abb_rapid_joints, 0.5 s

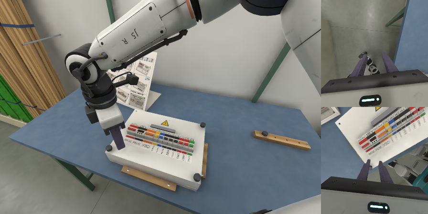R joints 129 -3 -127 89 -44 61 143, 421 32 112, 0 0 -100, -97 -24 0, 32. L joints 106 77 -87 119 102 -104 -69, 360 353 163, 0 0 -100, 92 -38 0, 55. Torso joints 347. Base. Camera 150 -25 473, 71 -23 -67, -30 -95 0
T_ROB_R: MoveAbsJ [128.7,-3.1,-127.0,89.2,-43.9,60.6,142.6], vmax, fine, tool0;
T_ROB_R: g_MoveTo 32.5;
T_ROB_L: MoveAbsJ [105.6,76.8,-87.4,118.9,102.0,-103.8,-69.0], vmax, fine, tool0;
T_ROB_L: g_MoveTo 55.1;
Set_torso [346.7];
Set_base [0.0,0.0,0.0];

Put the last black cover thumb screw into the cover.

T_ROB_R: MoveAbsJ [132.2,20.2,-128.8,109.1,-54.8,61.5,114.0], vmax, fine, tool0;
T_ROB_R: g_MoveTo 36.5;
T_ROB_L: MoveAbsJ [105.6,76.8,-87.4,118.9,102.0,-103.8,-68.9], vmax, fine, tool0;
Set_base [-0.1,0.0,0.0];
